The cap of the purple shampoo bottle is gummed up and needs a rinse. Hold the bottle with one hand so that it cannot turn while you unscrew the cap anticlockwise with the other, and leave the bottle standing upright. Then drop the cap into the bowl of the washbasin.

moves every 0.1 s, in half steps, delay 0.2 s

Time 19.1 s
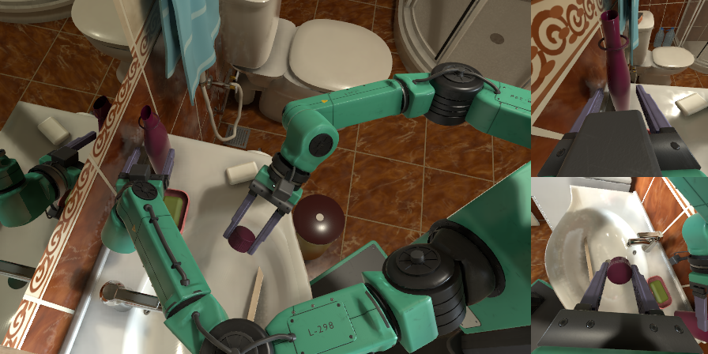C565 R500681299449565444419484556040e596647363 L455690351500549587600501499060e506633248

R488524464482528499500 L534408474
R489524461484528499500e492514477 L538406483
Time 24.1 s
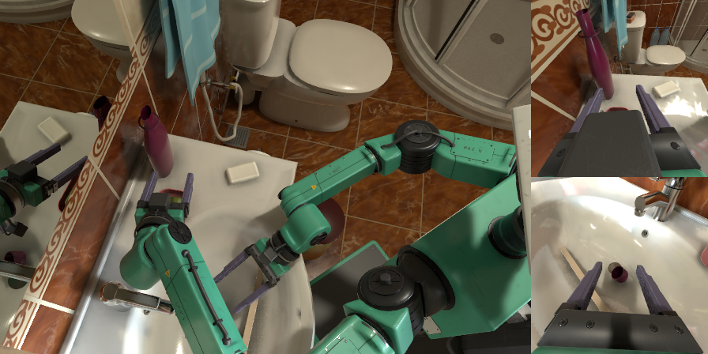C565 R494722286431555452443500582063e594682357 L466691341501549587600500498060e515651235

R518466509
R529444517
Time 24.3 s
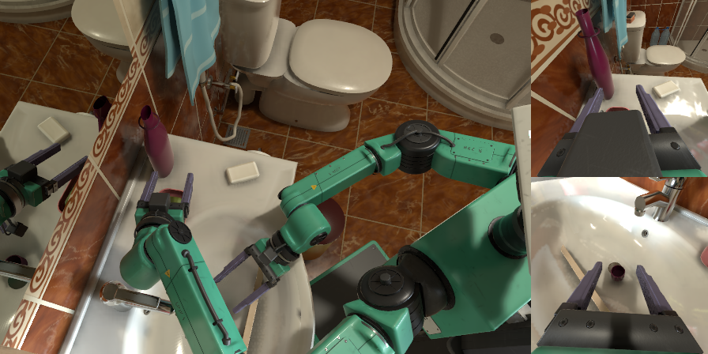C565 R494722286431555452443500582063e594682357 L466691341501549587600500498060e515651235

R539424524
R541420525
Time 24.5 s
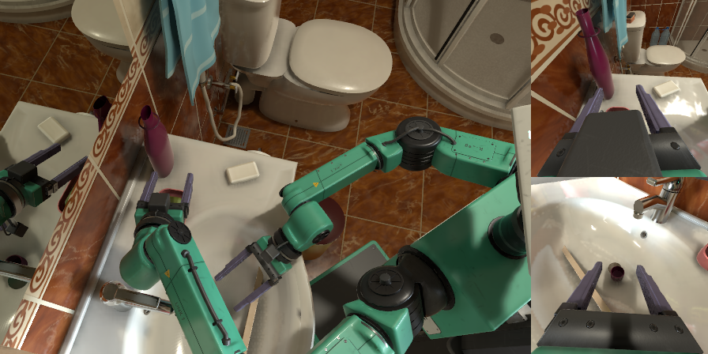C565 R496719287431554452443500582063e594680359 L466691341501549587600500498060e515651235

R536430520
R524450512
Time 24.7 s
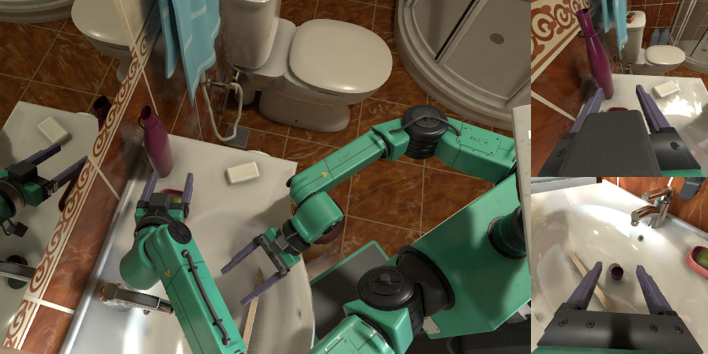C565 R499711289431554452443500582063e596676364 L466691341501549587600500498060e515651235

R511476504
R504494501
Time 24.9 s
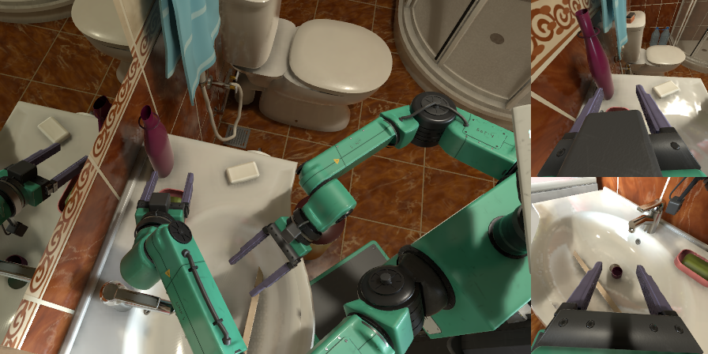C565 R503703292431554452443500582063e599672368 L466691341501549587600500498060e515651235

hold
hold
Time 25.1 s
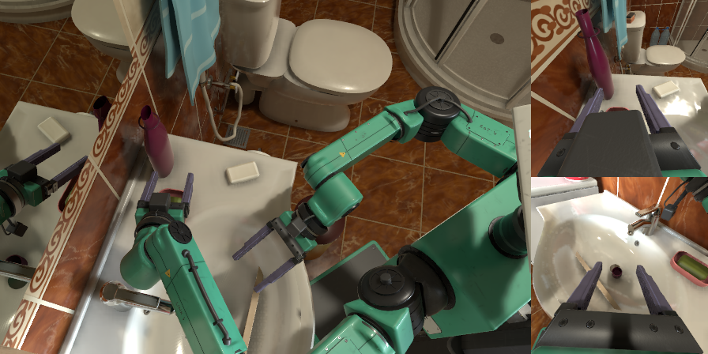C565 R504700293431554452443500582063e599671370 L466691341501549587600500498060e515651235

hold
hold
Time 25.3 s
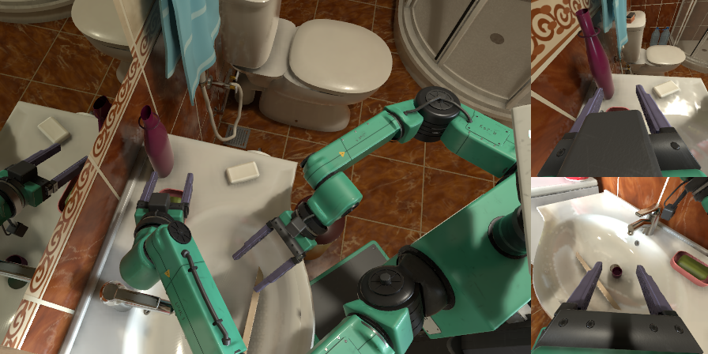C565 R504700293431555452443500582063e599671370 L466691341501549587600500498060e515651235

hold
hold
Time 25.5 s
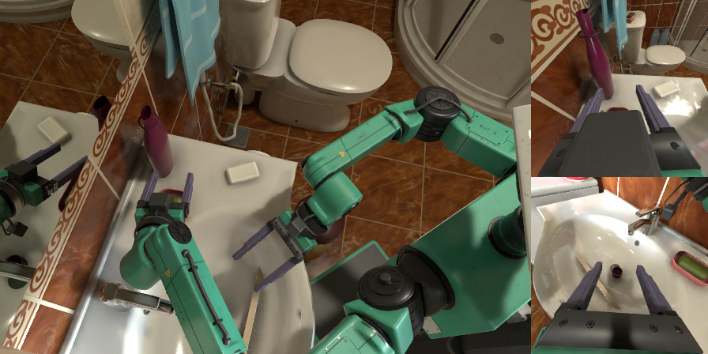C565 R504700293431554452443500582063e599671370 L466691341501549587600500498060e515651235

hold
hold
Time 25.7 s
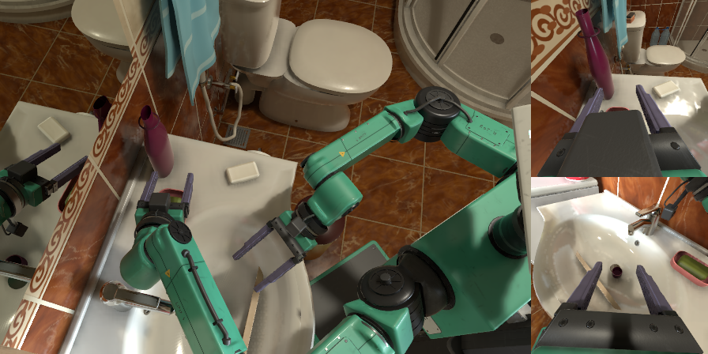C565 R504700293431554452443500582063e599671370 L466691341501549587600500498060e515651235

hold
hold
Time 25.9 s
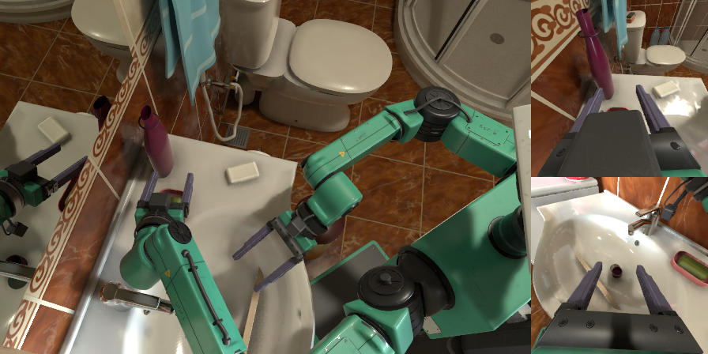C565 R504700293431555452443500582063e599671370 L466691341501549587600500498060e515651235

done
